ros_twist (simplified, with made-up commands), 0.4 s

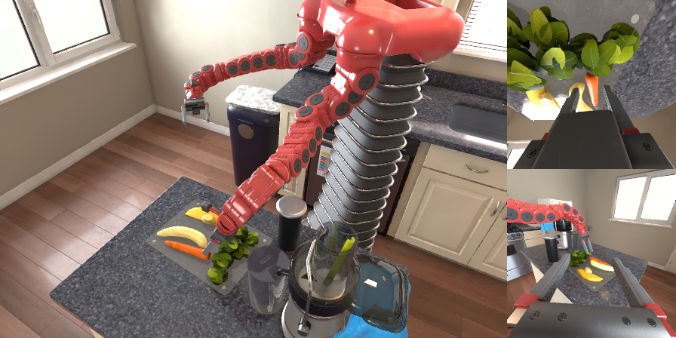R 636 -65 270, 10 99 -7, 99 -10 -3, 80. L 677 402 78, 37 -29 -88, 61 79 0, 46. Camera 730 1139 983, -20 -75 -63, -97 26 0

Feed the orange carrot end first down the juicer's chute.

right_twist: {linear: {x: 0.001, y: 0.000, z: 0.000}, angular: {x: 0.00, y: 0.00, z: 0.00}}
right_gripper: {position: 0.080}
left_twist: {linear: {x: 0.023, y: -0.011, z: -0.088}, angular: {x: 0.01, y: -0.01, z: 0.01}}
left_gripper: {position: 0.046}
